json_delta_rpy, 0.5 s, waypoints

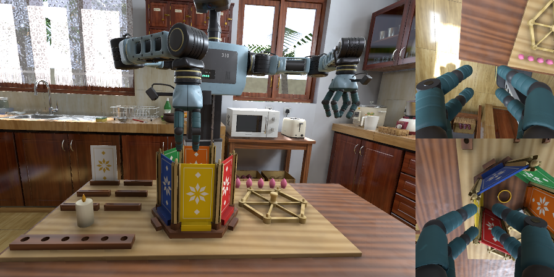R 587 -190 236, 1 1 -100, -99 15 -1, 18, tips 19 -17 130, 19 17 131, -19 17 131, -19 -17 131. L 445 374 303, 0 0 -100, 0 -100 0, 32, tips 19 24 131, 19 -24 131, -19 -24 131, -19 24 131. Base. Camera 1060 -259 347, -95 24 -20, 23 97 4

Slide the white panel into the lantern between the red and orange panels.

{"right": {"position": {"x": -151.9, "y": -148.6, "z": 4.0}, "rotation": {"roll": -0.6, "pitch": -0.4, "yaw": -0.8}, "grip": 0.16, "thumb": {"thumb_x": 0.0, "thumb_y": 0.0, "thumb_z": 1.0}, "index": {"index_x": 0.0, "index_y": -0.2, "index_z": 0.1}, "middle": {"middle_x": 0.0, "middle_y": 0.8, "middle_z": 0.0}, "ring": {"ring_x": 0.0, "ring_y": -0.2, "ring_z": 0.0}}, "left": {"position": {"x": -0.4, "y": -1.5, "z": 0.7}, "rotation": {"roll": 0.1, "pitch": 0.0, "yaw": 0.0}, "thumb": {"thumb_x": 0.0, "thumb_y": 0.2, "thumb_z": 0.0}, "index": {"index_x": 0.0, "index_y": -0.6, "index_z": 0.0}, "middle": {"middle_x": 0.0, "middle_y": -0.6, "middle_z": 0.0}, "ring": {"ring_x": 0.0, "ring_y": -0.3, "ring_z": 0.4}}, "base": {"forward": 0.0, "left": -0.1, "turn_left": 0.0}}
